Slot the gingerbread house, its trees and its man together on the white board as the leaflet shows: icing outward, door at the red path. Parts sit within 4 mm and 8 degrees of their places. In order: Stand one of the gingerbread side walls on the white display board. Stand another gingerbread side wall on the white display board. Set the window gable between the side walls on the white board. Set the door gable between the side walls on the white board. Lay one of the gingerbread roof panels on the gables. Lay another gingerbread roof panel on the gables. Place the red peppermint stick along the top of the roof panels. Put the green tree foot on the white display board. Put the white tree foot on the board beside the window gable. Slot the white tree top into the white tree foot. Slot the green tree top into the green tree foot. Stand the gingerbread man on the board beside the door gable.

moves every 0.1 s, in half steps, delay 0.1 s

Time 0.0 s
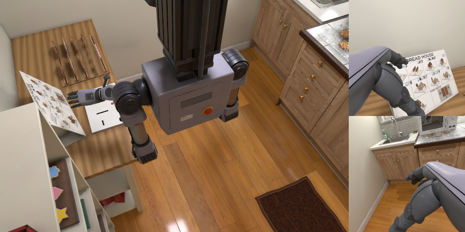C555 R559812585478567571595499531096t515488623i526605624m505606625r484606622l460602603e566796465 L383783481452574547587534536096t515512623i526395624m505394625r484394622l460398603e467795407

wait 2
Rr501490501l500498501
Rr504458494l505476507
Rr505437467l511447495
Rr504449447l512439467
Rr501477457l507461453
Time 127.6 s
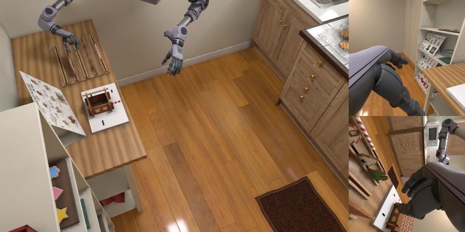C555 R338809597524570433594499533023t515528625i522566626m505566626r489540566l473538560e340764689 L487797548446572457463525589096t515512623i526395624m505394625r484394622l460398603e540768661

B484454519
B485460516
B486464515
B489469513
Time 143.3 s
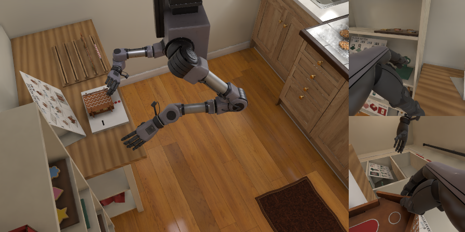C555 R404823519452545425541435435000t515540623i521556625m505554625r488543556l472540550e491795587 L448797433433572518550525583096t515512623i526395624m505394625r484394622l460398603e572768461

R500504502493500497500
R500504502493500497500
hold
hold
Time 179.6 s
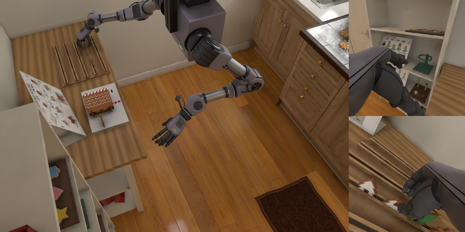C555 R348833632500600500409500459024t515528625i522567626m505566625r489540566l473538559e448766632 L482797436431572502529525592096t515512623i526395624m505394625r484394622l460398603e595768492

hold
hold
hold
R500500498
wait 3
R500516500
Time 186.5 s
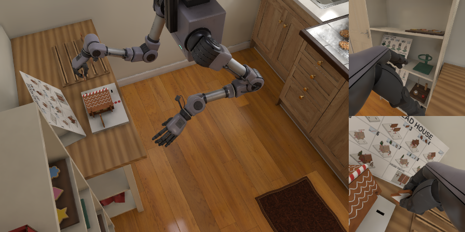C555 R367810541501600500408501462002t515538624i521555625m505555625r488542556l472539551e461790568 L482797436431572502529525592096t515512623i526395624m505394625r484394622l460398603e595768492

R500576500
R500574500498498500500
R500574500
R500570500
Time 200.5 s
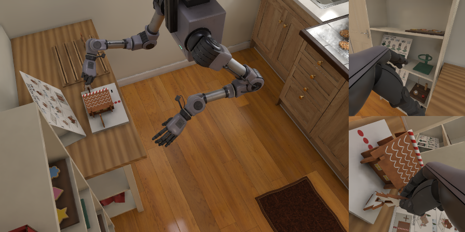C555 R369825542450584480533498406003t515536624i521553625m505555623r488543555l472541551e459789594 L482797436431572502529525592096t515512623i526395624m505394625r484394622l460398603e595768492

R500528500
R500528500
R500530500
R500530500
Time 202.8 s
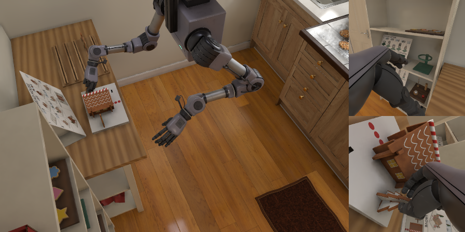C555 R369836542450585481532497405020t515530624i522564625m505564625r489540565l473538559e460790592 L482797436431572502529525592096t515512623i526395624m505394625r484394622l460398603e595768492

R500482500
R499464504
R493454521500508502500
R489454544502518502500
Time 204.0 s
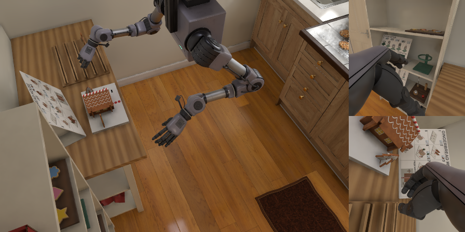C555 R359820578446584509483499402021t515529624i522564625m505565625r489540566l473538559e464782620 L482797436431572502529525592096t515512623i526395624m505394625r484394622l460398603e596768492

R476484589502536502500
R474482587502536502500
R474484587502536502500
R474484587502538502500t500499500
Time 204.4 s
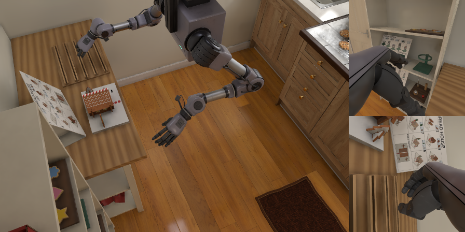C555 R354816598450583524456500410022t515529624i522565625m505565625r489540566l473538559e464776631 L482797436431572502529525592096t515512623i526395624m505394625r484394622l460398603e595768492

R476484587502536502500
R474482587503536504500
R474482589503536504500
R474484587502536502500i500501500m500501500
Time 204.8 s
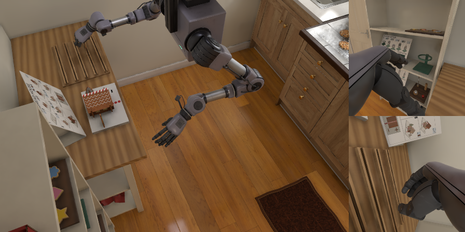C555 R348813618458582538433500425023t515528624i522565625m505565625r489540566l473538559e462770637 L482797436431572502529525592096t515512623i526395624m505394625r484394622l460398603e595768492

R472484590502538502500
R473484585502536502500
R473490585502536502500
R475502581502534502500
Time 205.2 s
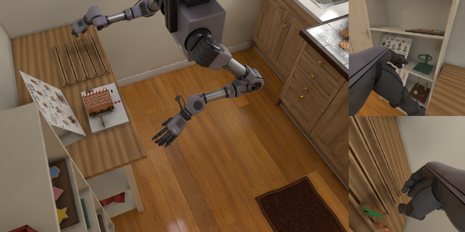C555 R343809639469582549415500447024t515528624i522566625m505566625r489540566l473538559e458765639 L482797436431572502529525592096t515512623i526395624m505394625r484394622l460398603e595768492

R484534551502522502500
R492562526502510502500
R499562504
R500546498502500500500
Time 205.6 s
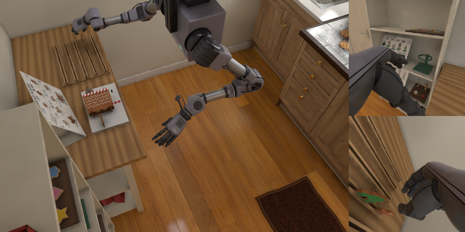C555 R340817649476581553409500459024t515528624i522566625m505566625r489540566l473538559e454768633 L482797436431572502529525592096t515512623i526395624m505394625r484394622l460398603e595768492

R500524498
R502508498
hold
hold
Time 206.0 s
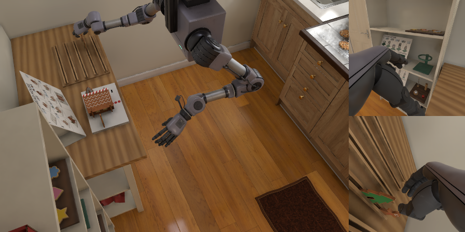C555 R340822649476581554409500459024t515528624i522566625m505566625r489540566l473538559e453771630 L482797436431572502529525592096t515512623i526395624m505394625r484394622l460398603e595768492

R500514500
R500528500t500501500i500498500m500499500
R500538500t501502500i500499500
R500540500t501507499i500497499m500497499r500500499l500500499
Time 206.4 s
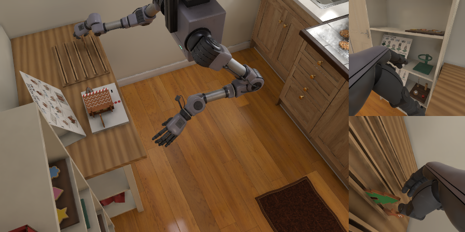C555 R340826649476581554409500459023t515528624i522565625m505566625r489540566l473538559e453772628 L482797436431572502529525592096t515512623i526395624m505394625r484394622l460398603e595768492

R502538500t500502500i500497500m500498500r500500501l500500501
R502528500i500499500m500499500r500500501l500500501
R500516500t500505498i500497499m500497499r500500499l500500499
Rt500500501i500499500m500498500r500500499l500500499
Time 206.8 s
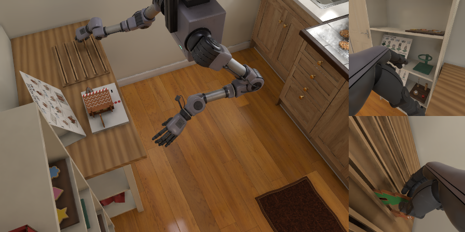C555 R340833649476581554409500459016t515532624i522563625m505563625r489540566l473538560e451775623 L482797436431572502529525592096t515512623i526395624m505394625r484394622l460398603e595768492

Rt500502500i500498500m500499500
Rt501507498i500496499m500497499r500501498l500500498
Rt500500501i500499500m500499500r500500501l500500501
Rt500502501i500497501m500497501
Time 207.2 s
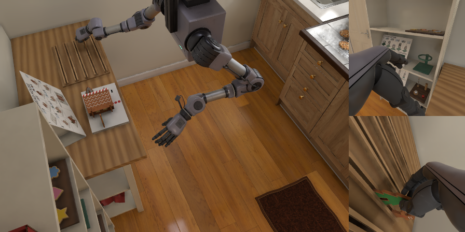C555 R340833649476581554409500459008t516537623i522559624m505561624r489540564l473538558e451775623 L482797436431572502529525592096t515512623i526395624m505394625r484394622l460398603e595768492

Rm500498501
R500500502t500504500i500496500m500496500
Rt500505500i499494500m500495500
Rt500505500i499494500
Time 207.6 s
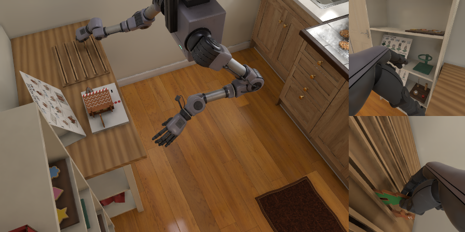C555 R340833649476581554409500459006t515537625i521557626m505558625r489540566l473538560e451775623 L482797436431572502529525592096t515512623i526395624m505394625r484394622l460398603e595768492

Rt500503499i500498499m500499500
Rt501510496i500496497m500498498r500500498l500500499
Rt502516493i500494496m500495496r500500497l500500497
Rt502518493i499491496m500493496
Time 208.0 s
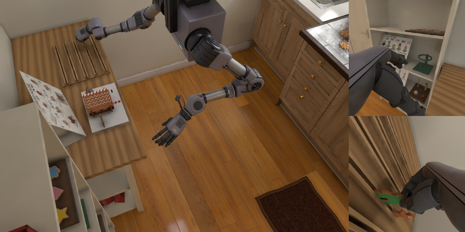C555 R340833649476581554409500459003t515538624i521556625m505557625r489540565l473538559e451775623 L482797436431572502529525592096t515512623i526395624m505394625r484394622l460398603e595768492

Rt502516494r500500497
Rr500500497l500500498
Rl500500498
Rr500500497l500500498
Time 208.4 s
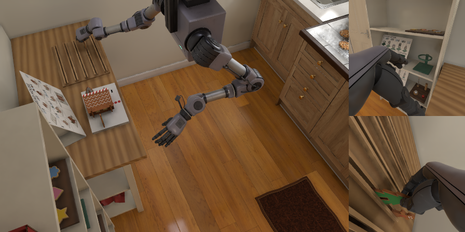C555 R340833649476581554409500459002t515539624i521556625m505557624r489540561l473538556e451775623 L482797436431572502529525592096t515512623i526395624m505394625r484394622l460398603e595768492

R500496500l500500498
R500484500r500501497l500501498
R500468498
R504452489500498498500r500501498l500501498
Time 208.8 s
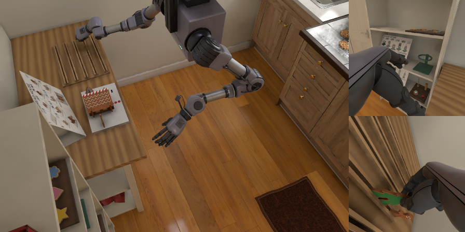C555 R340831649476581554409500459002t515539624i521556625m505557624r488541558l473538553e452774624 L482797436431572502529525592096t515512623i526395624m505394625r484394622l460398603e595768492

R512446474498492498500
R524454449498482500500
R534468425500474500500r500501499l500501499
R539476415500472500500
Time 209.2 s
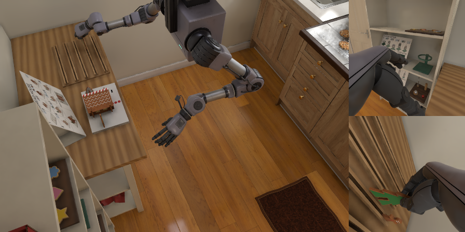C555 R344820641471581551413500451002t515539624i521556625m505556624r488541557l473539552e457772632 L482797436431572502529525592096t515512623i526395624m505394625r484394622l460398603e595768492

R536474413498470500500
R537474415498470498500
R537474415500470498500
R537474415500470498500
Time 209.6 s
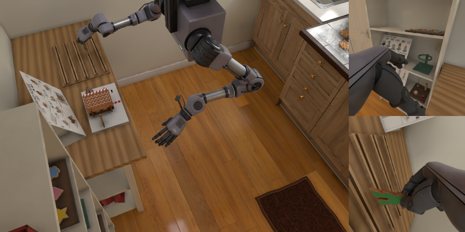C555 R351814621460581544426500433002t515539624i521556625m505556624r488542556l472540551e465771637 L482797436431572502529525592096t515512623i526395624m505394625r484394622l460398603e595768492

R537474415498470500500
R537474415498470500500
R537476417498470498500
R537474415498470498500
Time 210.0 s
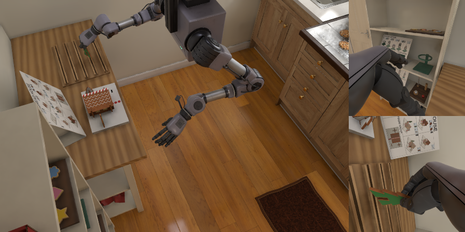C555 R359809602451581534443500418002t515539624i521556625m505556624r488542556l472540551e469771638 L482797436431572502529525592096t515512623i526395624m505394625r484394622l460398603e595768492

R535474415500470498500
R534474413500472500500
R535474415498472500500
R537474415498470498500
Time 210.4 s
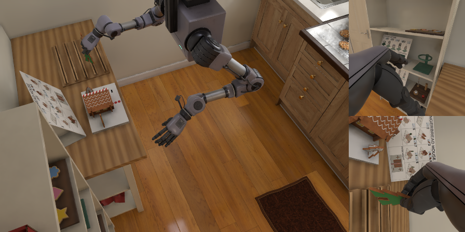C555 R367803583445581523462500408002t515539624i521556625m505556624r488542556l472540551e471776633 L482797436431572502529525592096t515512623i526395624m505394625r484394622l460398603e595768492

R535472417498470498500
R533474416500470498500
R533474416500470500500
R533472416498472500500
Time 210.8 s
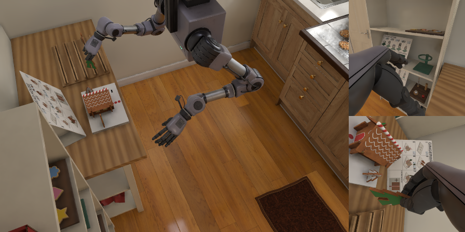C555 R374797564442581510484500401002t515539624i521556625m505556624r488542556l472540551e471784620 L482797436431572502529526592096t515512623i526395624m505394625r484394622l460398603e595768492

R535474417498472498500
R532476424500474498500
R526478435500476500500
R520484450500482500500
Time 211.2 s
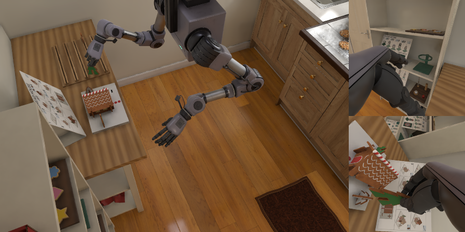C555 R382791546441581497504500400002t515539624i521556625m505556624r488542556l472540551e470792600 L482797436431572502529526592096t515512623i526395624m505394625r484394622l460398603e595768493

R513490466500488498500
R507494483
R501498496
hold
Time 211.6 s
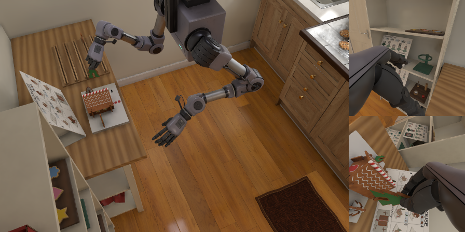C555 R384789540442581492512499401002t515539624i521556625m505556624r488542556l472540551e469793589 L482797436431572502529525592096t515512623i526395624m505394625r484394622l460398603e595768492

hold
B500501501
B501506510
B501514527
B501522544
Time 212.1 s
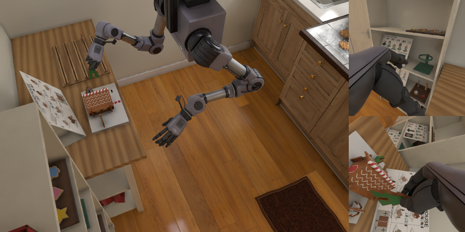C555 R384789537442581492513500401002t515539624i521556625m505556624r488542556l472540551e469793587 L483798435431572501528525593096t515512623i526395624m505394625r484394622l460398603e596768492

B501528555
B501530559
B501528555
B501521542
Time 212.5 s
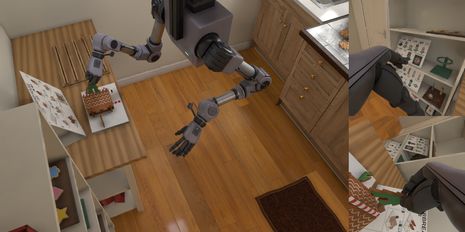C555 R391789501444581482531499405002t515539624i521556625m505556624r488542556l472540551e465793562 L506797417432572489511526596096t515512623i526395624m505394625r484394622l460398603e609768495

B500513526
hold
hold
hold
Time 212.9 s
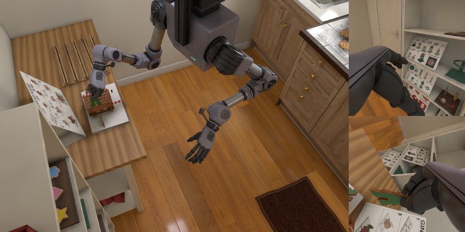C555 R396789487446581478537499407002t515539624i521556625m505556624r488542556l472540551e465793556 L516797412433572484505525597096t515512623i526395624m505394625r484394622l460398603e612768496

hold
hold
hold
R500514500500498500500
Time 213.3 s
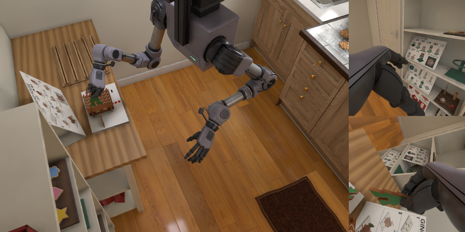C555 R395789488446581478537499407002t515539624i521556625m505556624r488542556l472540551e465793557 L516797412433572484505525597096t515512623i526395624m505394625r484394622l460398603e611768496

R502532500
R502552502498496500500
R502564500498496500500
R500568502500496500500
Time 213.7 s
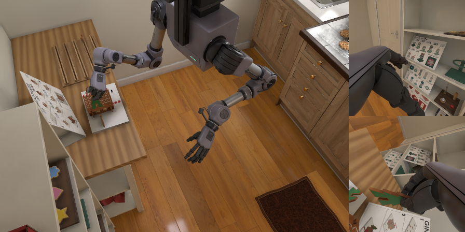C555 R395796488446581476538499408002t515539624i521556625m505556624r488542556l472540551e468794560 L516797412433572484505525597096t515512623i526395624m505394625r484394622l460398603e611768496

R502564500
R500550500
R500534500
R500518500
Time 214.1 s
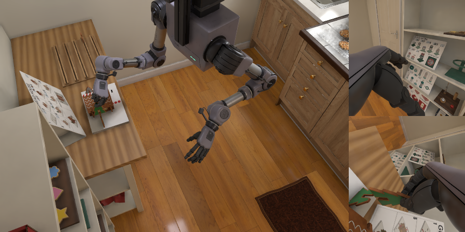C555 R395809488447581476540499408002t515539624i521556625m505556624r488542556l472540551e473795562 L516797412433572484505525597096t515512623i526395624m505394625r484394622l460398603e612768496

R500506500
hold
hold
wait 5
R500508502
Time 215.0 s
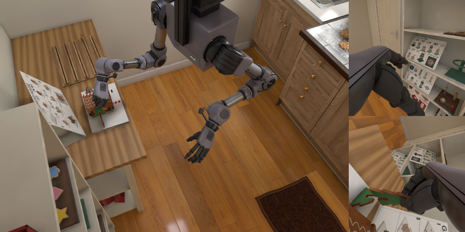C555 R395812488447581476540499408002t515539624i521556625m505556624r488542556l472540551e474795562 L516797412433572484505525597096t515512623i526395624m505394625r484394622l460398603e612768496

R498518502
R500524500
R500528500
R500532500
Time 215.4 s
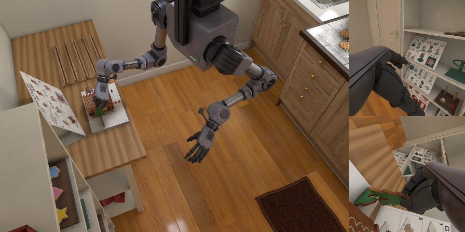C555 R395815488447581475540499408002t515539624i521556625m505556624r488542556l472540551e474795563 L516797412433572484505525597096t515512623i526395624m505394625r484394622l460398603e612768496

R500534500
R500530500
R500526500
R500530500
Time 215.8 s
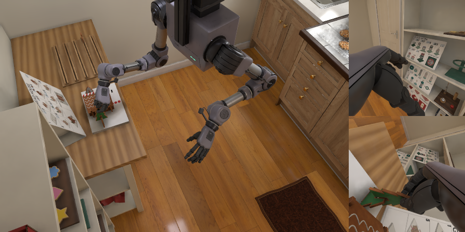C555 R395823488447581476540499408002t515539624i521556625m505556624r488542556l472540551e476795563 L516797412433572484505525597096t515512623i526395624m505394625r484394622l460398603e611768496

R500534500
R500532500
R500528500
R502516500
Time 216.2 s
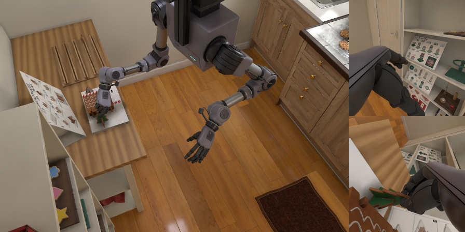C555 R395829488447581476540499408002t515539624i521556625m505556624r488542556l472540551e477795563 L516797412433572484505525597096t515512623i526395624m505394625r484394622l460398603e611768496

hold
R500500502
hold
R500500500t502511496i499492497m500494497r500501500
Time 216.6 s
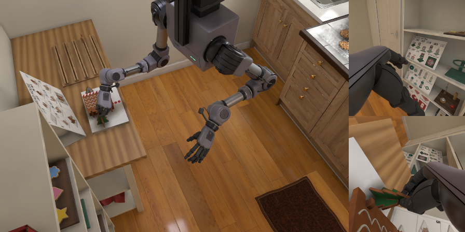C555 R395831488447581476540499408002t515539624i521556625m505556624r488542556l472540551e478795563 L516797412433572484505525597096t515512623i526395624m505394625r484394622l460398603e611768496

Rt501504499i500497499m500498499
Rt500499500i500501500m500501500r500499500
Rr500499500
Ri500501500m500501500
Rt500499500i500501500m500501500
Rt500497500i500503500m500503500
Rt500492500i501506500m500506500r500499503l500499502
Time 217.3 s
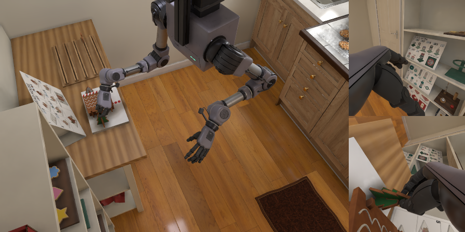C555 R395831488447581476540499408007t515537624i521559625m505558625r488542556l472540551e478795563 L516797412433572484505525597096t515512623i526395624m505394625r484394622l460398603e612768496

Rt500493500i500505500r500499505l500499504
Rm500503500r500499507l501498505
Rr500499506l500499505
Rr500499505l500499504
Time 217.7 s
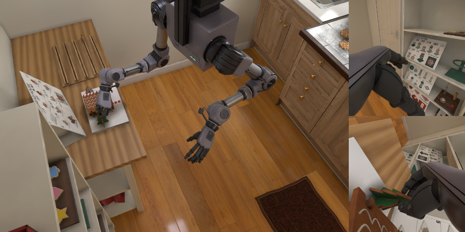C555 R395831488447581476540499408019t515530624i522564625m505564625r489540562l473538556e478795563 L516797412433572484505525597096t515512623i526395624m505394625r484394622l460398603e612768496

Rr500500503l500500503
hold
R500496500
R500482500
R500462500
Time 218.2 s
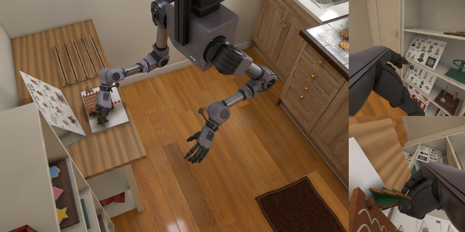C555 R395831488447581476540499408019t515530624i522564625m505564625r489540566l473538559e478795563 L516797412433572484505525597096t515512623i526395624m505394625r484394622l460398603e612768496

R498442500
R498426502
R489416510500504498500
R479418522499510494500
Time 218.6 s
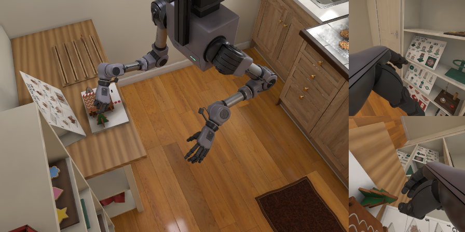C555 R395819489446581475540499408019t515530624i522564625m505564625r489540566l473538559e475795563 L516797412433572484505525597096t515512623i526395624m505394625r484394622l460398603e612768496

R461446545498518488500
R446480564497526482500i500501500m500501500
R437496573499530480500
R438500569499530480500t500499500m500501501
